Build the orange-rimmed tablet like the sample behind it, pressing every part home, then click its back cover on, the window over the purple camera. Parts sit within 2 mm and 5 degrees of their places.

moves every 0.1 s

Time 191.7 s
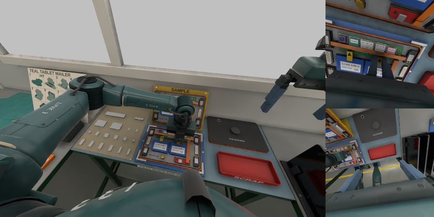C543 R580550304499600501598501479110e628515248 L518621327500600500598500479013e446549324 E512543

hold
hold
R502511508500500500460 L499507500
R504522515500500500460 L499500500
R506532520501500500460 L499498500
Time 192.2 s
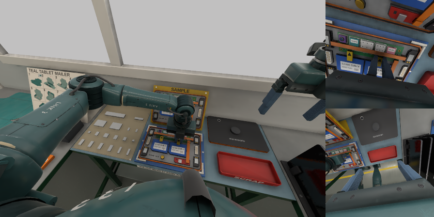C544 R581556307499600501598501479094e627516248 L518620326500600500598500479013e445549324 E512543

R506536522502500500460 L499498500500500500510
R507541524502500499463 L499498500500500500506
R507544526502500499500
R507545527502499499500e496511514 L500494500
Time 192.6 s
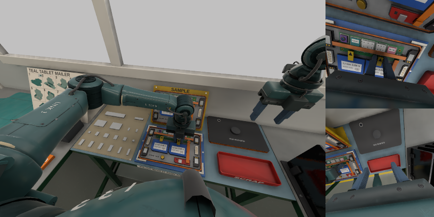C544 R584574318500600503598501479058e627522253 L517620326500600500598500479019e445549324 E512543

R507545527503499500500 L499487500
R507544527503500500500 L494478500
R507545526503500499500 L485472500
R507545526 L471470501
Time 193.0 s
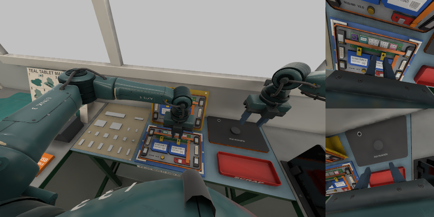C544 R587590328500600506598501479052e625528260 L515612326500600500598500479019e441544324 E512543

R507544526502500499500 L457474501500500500531
R506541524503500500500 L448480501
R505538520 L445485501
R504532515e491511513 L445489500
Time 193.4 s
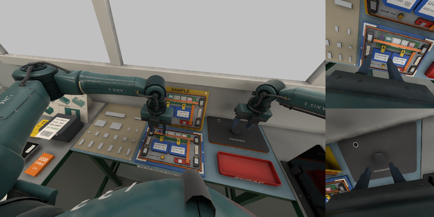C544 R590610339501600509598501479052e621536267 L492602326500600500598500479048e420539321 E512543

R503526511501500499500 L445490501
R502518506 L444490501
R501512502501500500500 L445490501
R500505501 L453491501
